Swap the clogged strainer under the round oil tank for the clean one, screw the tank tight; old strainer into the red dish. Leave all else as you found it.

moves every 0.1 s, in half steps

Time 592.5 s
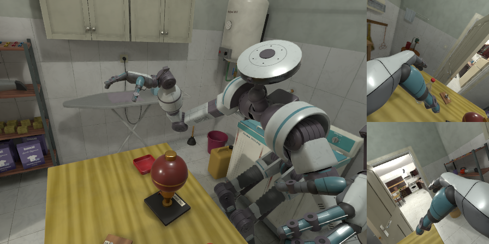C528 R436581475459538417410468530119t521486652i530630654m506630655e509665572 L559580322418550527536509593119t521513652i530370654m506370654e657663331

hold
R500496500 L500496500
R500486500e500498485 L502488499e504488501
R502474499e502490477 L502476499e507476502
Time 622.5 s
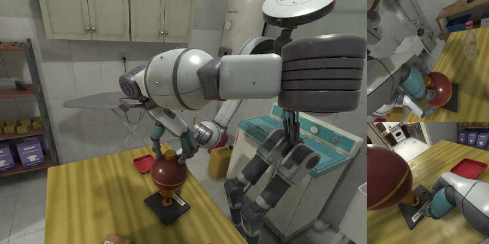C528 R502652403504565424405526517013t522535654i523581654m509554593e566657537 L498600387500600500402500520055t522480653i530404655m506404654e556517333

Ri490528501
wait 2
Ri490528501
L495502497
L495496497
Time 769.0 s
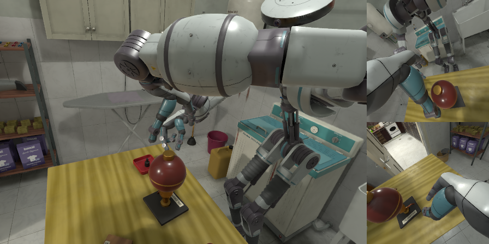C528 R498623431508569428407531519012t521535653i523581655m509554593e537639561 L498577388498600500435499424119t522523646i530361648m506360649e576509322

done
